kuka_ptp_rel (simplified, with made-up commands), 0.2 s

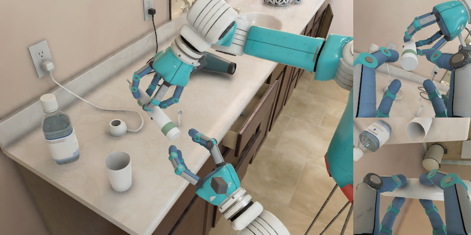R joints 71 59 -35 110 -117 106 154, 528 -284 323, 57 -10 -82, 19 98 2, 31, tips 0 -20 122, 22 0 122, 0 24 122, -24 0 123. L joints 36 -5 -39 92 -139 8 -32, 468 -176 278, 47 -82 34, -38 16 91, 53, tips 0 34 123, 33 0 123, 0 -32 123, -32 0 123. Torso joints 507. Camera 563 228 691, -14 -76 -63, -98 19 -1

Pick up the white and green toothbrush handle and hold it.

R: PTP_REL {A1 0.17, A2 -0.87, A3 -0.45, A4 1.11, A5 -0.25, A6 0.72, A7 1.62}
R: GRIP(16.0)
R: SET_middle({middle_x 0.0, middle_y 0.9, middle_z 0.0})
R: SET_ring({ring_x 0.7, ring_y 0.0, ring_z -1.0})
L: PTP_REL {A1 2.66, A2 0.00, A3 -0.85, A4 -3.54, A5 1.41, A6 -2.91, A7 0.32}
L: GRIP(43.1)
L: SET_thumb({thumb_x 0.0, thumb_y -5.6, thumb_z -0.2})
L: SET_index({index_x -4.1, index_y 0.0, index_z 0.0})
L: SET_middle({middle_x 0.0, middle_y 4.1, middle_z 0.0})
L: SET_ring({ring_x 4.2, ring_y 0.0, ring_z 0.0})
